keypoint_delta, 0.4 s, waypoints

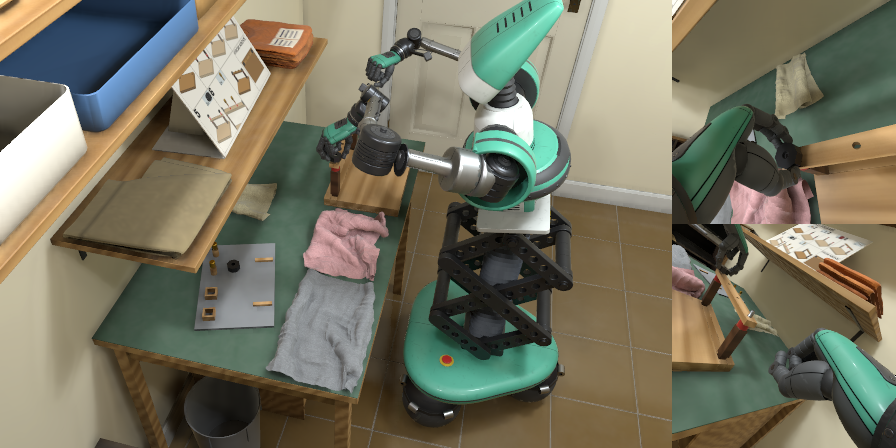R 132 1123 1913, -40 86 -32, -68 -51 -53, 0, tips 35 65 102, 20 42 64, 5 40 64, -10 38 59, -22 37 55. L 3 1109 1511, -1 100 0, 100 0 6, 29, tips 16 -24 124, 23 -68 125, 6 -68 125, -10 -41 57, -21 -40 52. Base. Camera 1286, 0 67 74, 100 0 0

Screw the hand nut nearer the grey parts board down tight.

R500500500t500500501i500500500m500500500r500499500l500500500 L501500500483501488515501512t500490498i499505499m500504499r500499499l500500500 B500500500
